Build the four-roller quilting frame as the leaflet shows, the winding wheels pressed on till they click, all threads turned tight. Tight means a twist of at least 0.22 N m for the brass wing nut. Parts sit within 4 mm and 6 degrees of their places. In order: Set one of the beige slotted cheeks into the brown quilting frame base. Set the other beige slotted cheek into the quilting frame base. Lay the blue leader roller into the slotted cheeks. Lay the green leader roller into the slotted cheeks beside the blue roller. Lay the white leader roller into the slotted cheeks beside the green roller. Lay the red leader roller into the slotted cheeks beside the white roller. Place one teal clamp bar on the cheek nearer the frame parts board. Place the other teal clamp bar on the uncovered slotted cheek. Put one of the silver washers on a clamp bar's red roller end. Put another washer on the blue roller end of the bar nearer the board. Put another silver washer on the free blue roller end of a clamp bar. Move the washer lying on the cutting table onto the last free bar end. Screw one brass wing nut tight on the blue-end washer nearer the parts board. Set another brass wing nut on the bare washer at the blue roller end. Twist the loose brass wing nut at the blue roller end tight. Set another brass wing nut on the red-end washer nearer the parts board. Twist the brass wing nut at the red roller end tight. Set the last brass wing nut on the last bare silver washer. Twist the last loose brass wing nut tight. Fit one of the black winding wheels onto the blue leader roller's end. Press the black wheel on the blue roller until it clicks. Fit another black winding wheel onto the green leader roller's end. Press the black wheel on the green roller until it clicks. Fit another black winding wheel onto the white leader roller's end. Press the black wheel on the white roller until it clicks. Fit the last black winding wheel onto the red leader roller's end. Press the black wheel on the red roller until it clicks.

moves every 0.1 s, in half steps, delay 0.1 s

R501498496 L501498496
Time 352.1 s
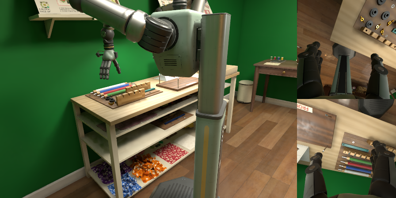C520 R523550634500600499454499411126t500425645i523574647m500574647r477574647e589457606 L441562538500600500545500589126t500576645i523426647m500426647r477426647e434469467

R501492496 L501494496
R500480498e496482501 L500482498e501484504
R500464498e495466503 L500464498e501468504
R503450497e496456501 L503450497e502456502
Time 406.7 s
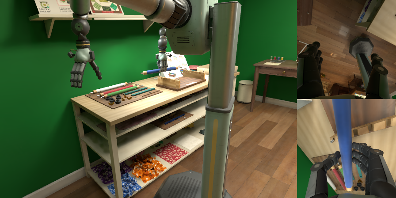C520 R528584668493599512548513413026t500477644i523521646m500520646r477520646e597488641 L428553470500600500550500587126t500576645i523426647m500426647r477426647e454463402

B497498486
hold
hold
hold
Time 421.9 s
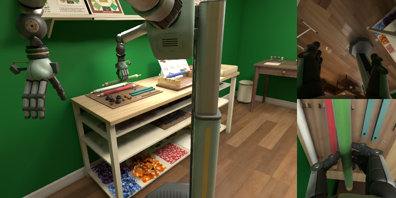C520 R442591632494600505577508437025t500477644i523520646m500520646r477520646e515491616 L419553393500600500513500599126t500576645i523426647m500426647r477426647e468463341

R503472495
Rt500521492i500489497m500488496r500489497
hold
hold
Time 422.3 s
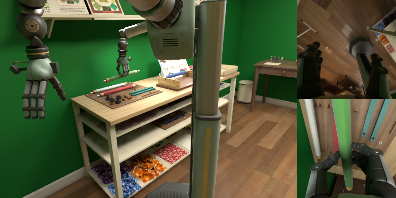C520 R443584631489599508581514443025t500477644i523520646m500520646r477520646e521489617 L419553392500600500513500599126t500576645i523426647m500426647r477426647e467463342

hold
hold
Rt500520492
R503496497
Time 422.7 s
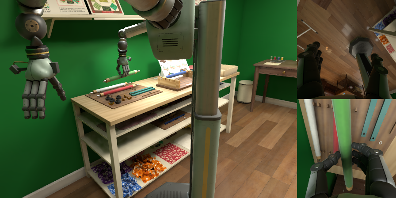C520 R443584631489599508581514442025t500477644i523520646m500520646r477520646e521489617 L419553393500600500513500599126t500576645i523426647m500426647r477426647e467463341

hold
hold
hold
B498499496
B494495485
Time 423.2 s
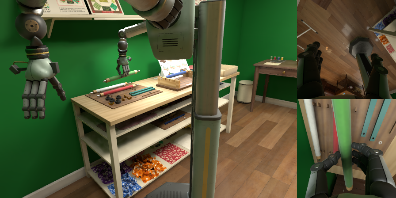C520 R444584631489599508581514442025t500477644i523520646m500520646r477520646e521489617 L419553393500600500513500599126t500576645i523426647m500426647r477426647e467463342

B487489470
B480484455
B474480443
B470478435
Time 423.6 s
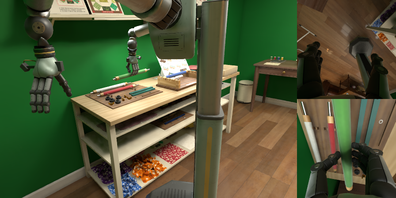C520 R468584643490599509574514434025t500477644i523520646m500520646r477520646e540489621 L418554409500600500524500597126t500576645i523426647m500426647r477426647e463463351

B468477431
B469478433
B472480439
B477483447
